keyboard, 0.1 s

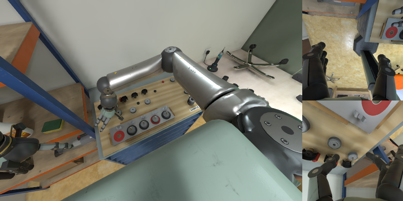R -265 595 305, -30 94 13, -49 -3 -87, 67, tips 0 -43 145, 23 103 129, 0 41 146, -23 98 133. L -408 450 55, 0 100 0, 90 0 43, 126, tips 0 76 145, 23 -74 147, 0 -74 147, -23 -74 147. Base. Camera 1555, 0 81 58, 100 0 0

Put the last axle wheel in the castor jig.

R> a19 f3 w10 q2 ring 0 -1 1
